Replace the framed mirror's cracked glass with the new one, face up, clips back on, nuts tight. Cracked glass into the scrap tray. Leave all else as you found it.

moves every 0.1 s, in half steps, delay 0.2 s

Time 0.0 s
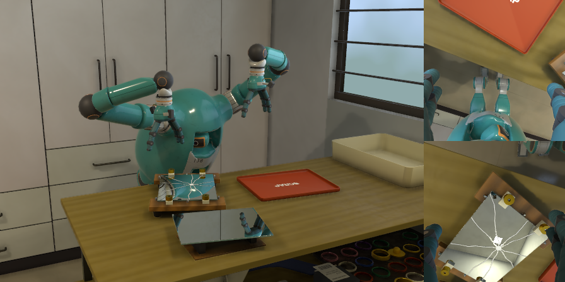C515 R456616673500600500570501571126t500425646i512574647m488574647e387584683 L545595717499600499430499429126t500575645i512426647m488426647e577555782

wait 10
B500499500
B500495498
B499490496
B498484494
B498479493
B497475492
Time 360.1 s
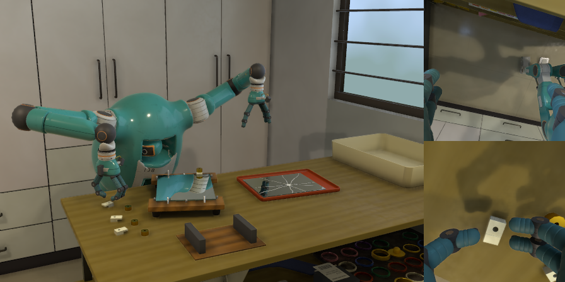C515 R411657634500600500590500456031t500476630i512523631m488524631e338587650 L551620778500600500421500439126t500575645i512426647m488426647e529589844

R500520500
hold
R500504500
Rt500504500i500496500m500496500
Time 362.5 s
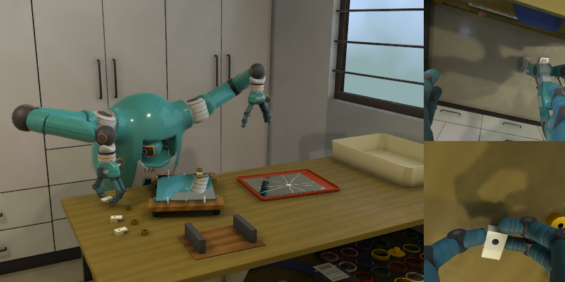C515 R411656634500600500589500455015t500483629i512513630m488516631e338588649 L551620778500600500421500439126t500575645i512426647m488426647e529589844

R540440534500472500500t500502499m500495498
R561468553501468502500
R576490567501466502500t500504498i500498499e572498451
R584502573500466500500m500494497e584494451
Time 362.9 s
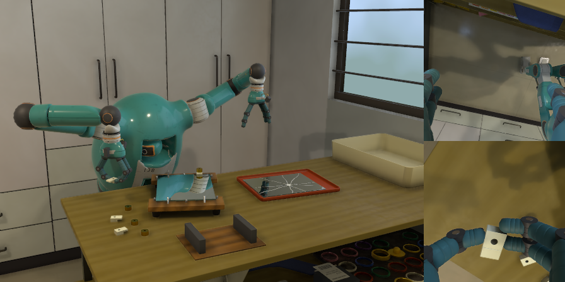C515 R416641639500600500596500472015t500482630i512513630m488516631e341586648 L551620778500600500421500439126t500575645i512426647m488426647e529589844

R584502576500466500500e594494453
R582502574502466499500e604498458
R583500571502466499500e608496465
R581502573502468499500
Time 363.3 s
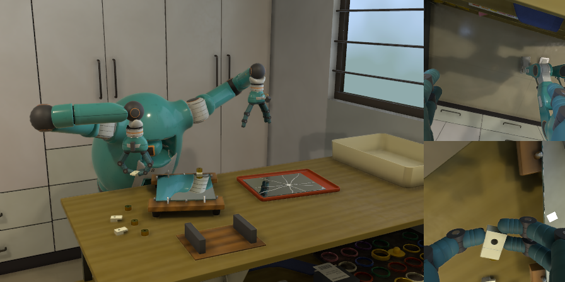C515 R434640654499600499600501497014t500482629i512512629m488516631e358585638 L551620778500600500421500439126t500575645i512426647m488426647e529589843

R581502573500468500500
R572504565500468500500
R560506554502470499500
R541514536502482499500
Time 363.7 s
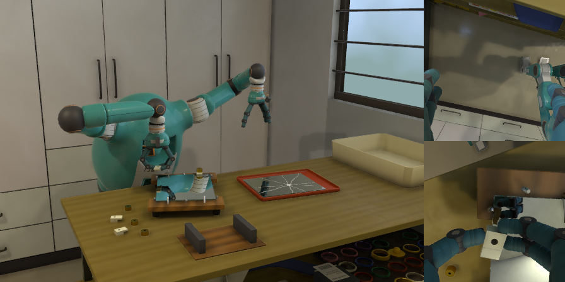C515 R451641670499600499598501522014t500482629i512512629m488516631e384585632 L551620778500600500421500439126t500575645i512426647m488426647e529589844

R523520520e533506501
R509516508e511500501
hold
hold
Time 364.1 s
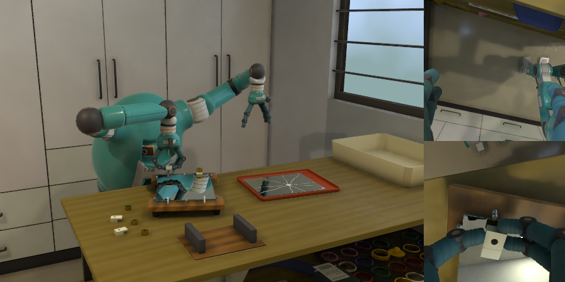C515 R458644677499600500595501532014t500482629i512512629m488516631e399587632 L551620778500600500421500439126t500575645i512426647m488426647e529589844

hold
R495502512500496500500
R491502523500492500500
R492504525
R495506515500496500500
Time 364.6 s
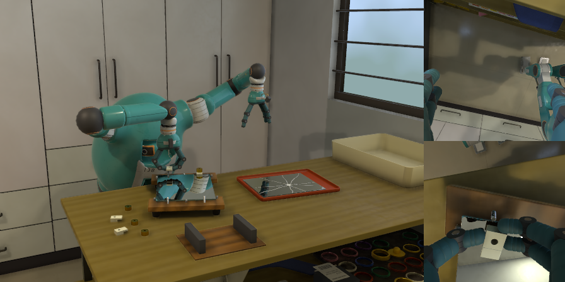C515 R458644677500600500594500533014t500482629i512512629m488516631e399586632 L551620778500600500421500439126t500575645i512426647m488426647e529589844

R498508507
R498508501
R500508500
R500508500
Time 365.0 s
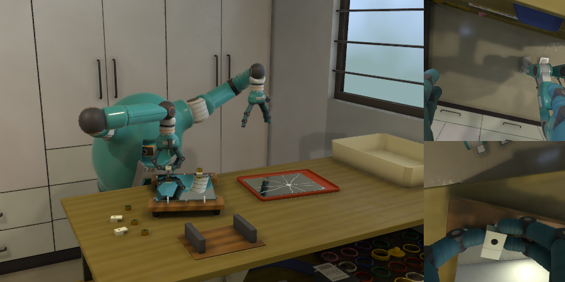C515 R457645681500600500593500537014t500482629i512512629m488516631e401587632 L551620778500600500421500439126t500575645i512426647m488426647e529589844

hold
hold
hold
R500510500
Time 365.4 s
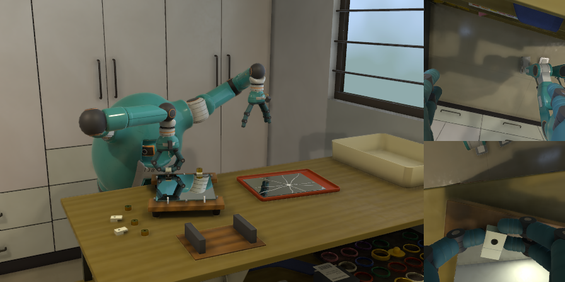C515 R457647681500600500593500536014t500482629i512512629m488516631e401588632 L551620778500600500421500439126t500575645i512426647m488426647e529589844

R500520500
R500520500
R500514500t500503499m500496498
R500508500t500501500m500498500
Rt500499500i500501500m500501500
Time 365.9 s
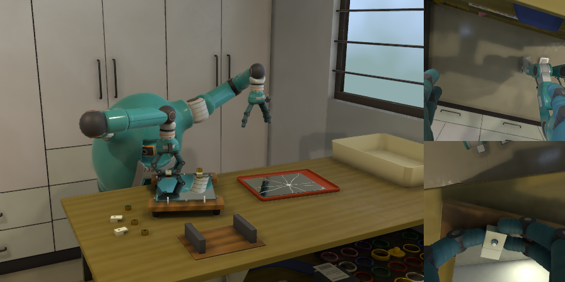C515 R457650681500600500593500536014t500482629i512512629m488516631e401589631 L551620778500600500421500439126t500575645i512426647m488426647e529589844

Rt500498500i500502500m500502500
Rt500496500i500504500m500504500
Rt500495500i500505500m500505500
Rt500493501i500509501m500507500
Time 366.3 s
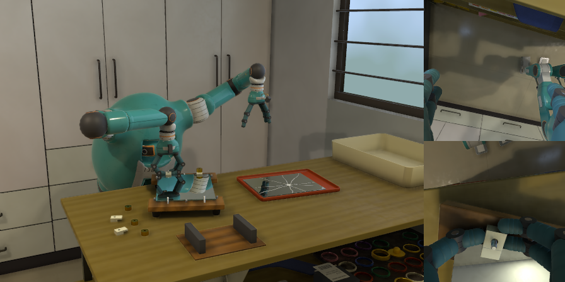C515 R457651681500600500593500536016t500481630i512512629m488517631e401590631 L551620778500600500421500439126t500575645i512426647m488426647e529589844

Rt500493501
Ri500506501
Rt500496500
Rm500500499
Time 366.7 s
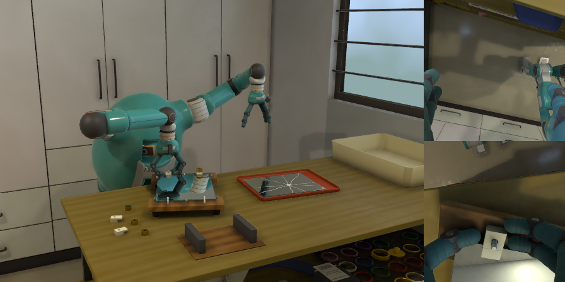C515 R457651681500600500593500536029t500475630i512520630m488523631e401590631 L551620778500600500421500439126t500575645i512426647m488426647e529589844

Rt500499500m500499500
Rm500499500
hold
Rt500500501
R499498498
R500480500500502497500t500501501
R500462500500508497500
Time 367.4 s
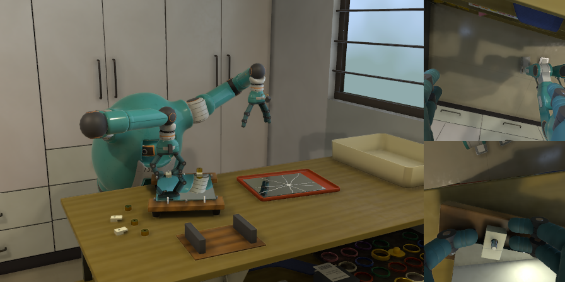C515 R457651681500600500593500536033t500473629i512523630m488523631e402590631 L551620778500600500421500439126t500575645i512426647m488426647e529589844

R500456497500520500500t500502500e492470507
R498460494501532502500t500500499i500502501m500502500e485470505
R488472476501536502500i500502500e467480502
R478484456500536500500i500502500
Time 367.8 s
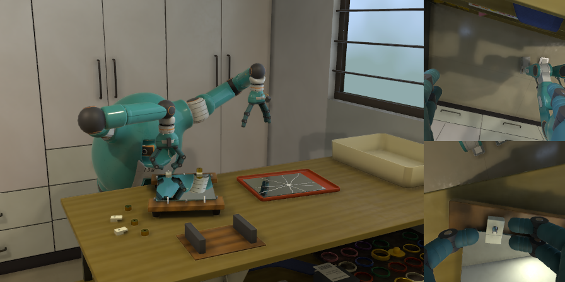C515 R457643681500600500596500526031t500475630i512523630m488523631e400586632 L551620778500600500421500439126t500575645i512426647m488426647e529589844

R468492438500538500500
R463498429500538500500
R460500423500538500500
R460500423500538500500
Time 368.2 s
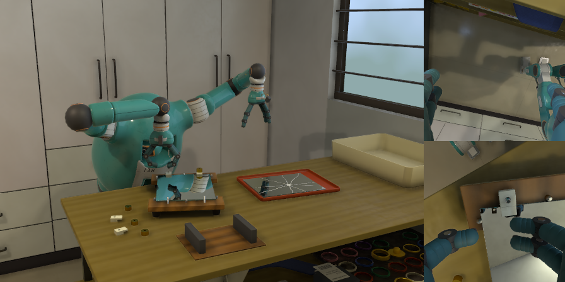C515 R452640671500600500600500499034t500474629i512525631m488525631e390584632 L551620778500600500421500439126t500575645i512426647m488426647e529589844

R460500426498536501500e433502511
R462500425498536501500e438498514
R460500423498538501500e442498516
R460502423500538500500
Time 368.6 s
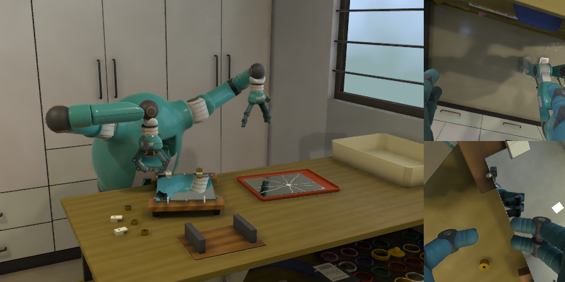C515 R443640654500600500596500471034t500474629i512525631m488525631e373585633 L551620778500600500421500439126t500575645i512426647m488426647e529589844

R460502423500538500500
R460502426498536501500
R461502428498536501500
R464508431498538501500
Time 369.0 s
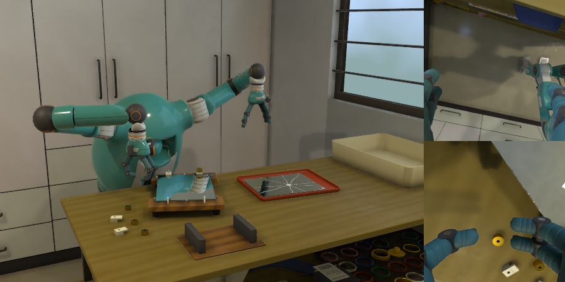C515 R435640638500600500584500445034t500474629i512525631m488525631e361586636 L551620778500600500421500439126t500575645i512426647m488426647e529589844

R473530450498538501500
R485550473499536498500
R495558488499532498500
R499556496500526500500
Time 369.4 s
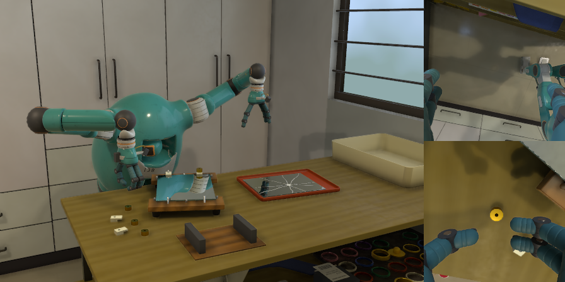C515 R429645626500600500565500424034t500474629i512525631m488525631e355587638 L551620778500600500421500439126t500575645i512426647m488426647e529589844

R500536500500514500500
hold
hold
hold
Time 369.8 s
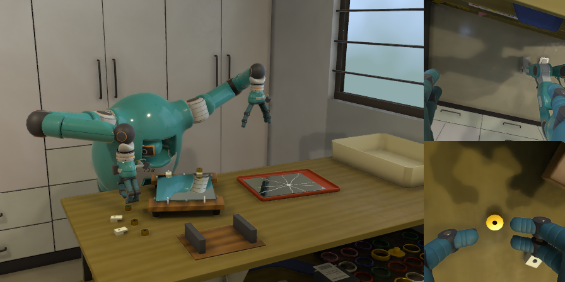C515 R428654625500600500553500415034t500474629i512525631m488525631e355590638 L551620778500600500421500439126t500575645i512426647m488426647e529589844

hold
R503514500
R503528500
R501530502
R500526500e504498499
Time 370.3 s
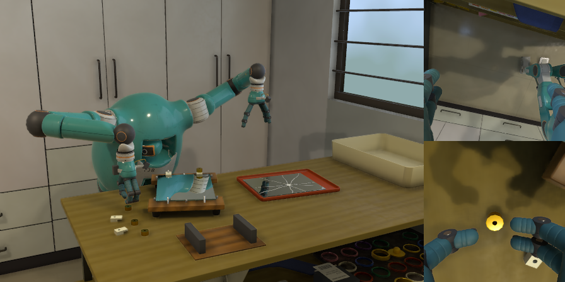C515 R428655625500600500553500415034t500474629i512525631m488525631e355591638 L551620778500600500421500439126t500575645i512426647m488426647e529589844

R500522500498500501500e506500498
R500516500e506502498
R500510500
hold
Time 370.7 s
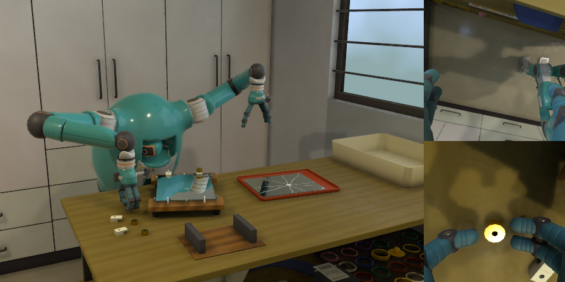C515 R429661625500600500553500415034t500474629i512525631m488525631e356591637 L551620778500600500421500439126t500575645i512426647m488426647e529589844

R500500500
Rt500505500i500496500m500495500
Rt500511501i500489500m500488500
Rt500505499i500496499m500496499
Rt500501500i500498500m500498500
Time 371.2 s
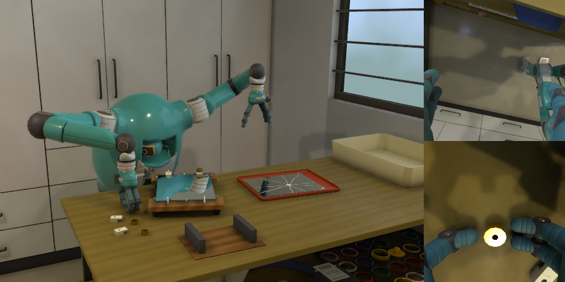C515 R429662625500600500553500415033t500475629i512524631m488525631e356591637 L551620778500600500421500439126t500575645i512426647m488426647e529589844

Rt500501500i500495500m500496500
Rt500501500i500495500m500495500
Rt500503500i500495500
Rt500501499i500499499m500498499
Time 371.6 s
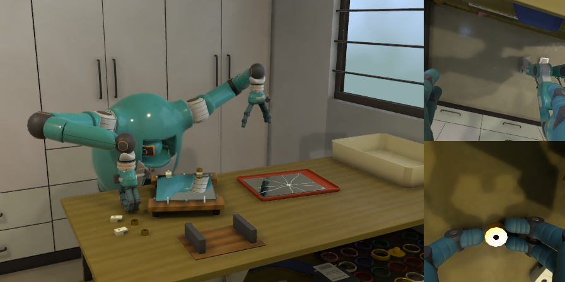C515 R429662625500600500553500415021t500480629i512518631m488518631e356591637 L551620778500600500421500439126t500575645i512426647m488426647e529589844

Rt500508496i500494497m500494497
Rt500513492i500490494m500489494
Rt500513492i500489494m500489494
Rt500513493m500488494
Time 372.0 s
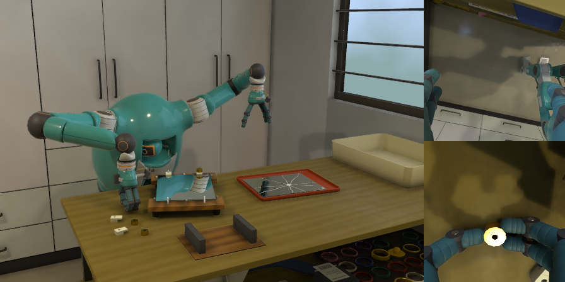C515 R429662625500600500553500415016t500482629i512515630m488515631e356591637 L551620778500600500421500439126t500575645i512426647m488426647e529589844

Rt500509496i500491496m500491496
Rt500507497i500493497m500492497
Rm500493497
R500496500t500506497i500494497
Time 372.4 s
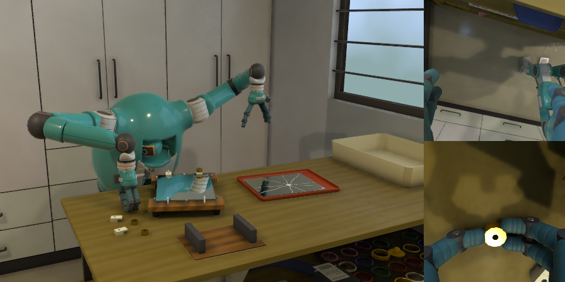C515 R429662625500600500553500415015t500483629i512515630m488515631e356591637 L551620778500600500421500439126t500575645i512426647m488426647e529589844

R500476500500498500500t500506498m500494497
R502452499500494500500t500505498
R501426502500484500500i500495498
R503412503500474500500
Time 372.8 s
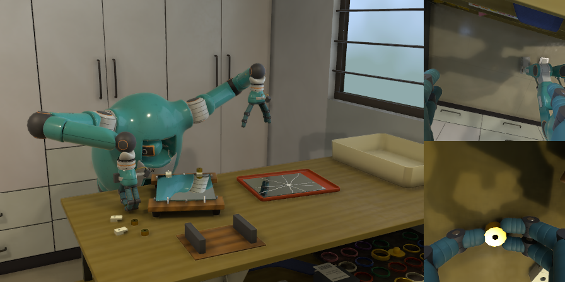C515 R429660625500600500554500416015t500483629i512515631m488515631e356591637 L551620778500600500421500439126t500575645i512426647m488426647e529589844

R509422516500468500500
R519448531500464500500m500495497
R529472546501462502500i500494497m500494497
R535490557501464502500t500506498
